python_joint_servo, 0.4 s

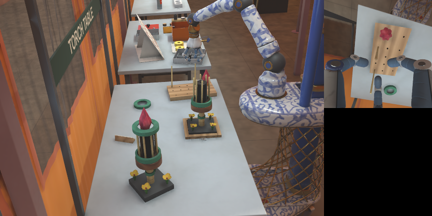R joints 48 30 7 88 -5 62 -113, 429 -344 190, -1 -2 -100, 28 96 -2, 47, tips 0 -32 133, 27 16 132, -27 16 133. Torso joints 529. Base. Camera 618 1648 985, 1 -87 -49, -100 2 -6
arm.servo_j([0.831, 0.530, 0.125, 1.534, -0.090, 1.077, -1.973])
arm.gripper.move(0.047)
arm.move_thumb(0.000, -0.032, 0.133)
arm.move_index(0.027, 0.016, 0.132)
arm.move_middle(-0.027, 0.016, 0.133)
torso.move(0.529)
base.move(0.000, 0.000, 0.000)

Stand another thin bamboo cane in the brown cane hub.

arm.servo_j([0.836, 0.537, 0.123, 1.545, -0.092, 1.056, -1.977])
arm.gripper.move(0.039)
arm.move_thumb(0.000, -0.028, 0.133)
arm.move_index(0.023, 0.014, 0.132)
arm.move_middle(-0.023, 0.013, 0.133)
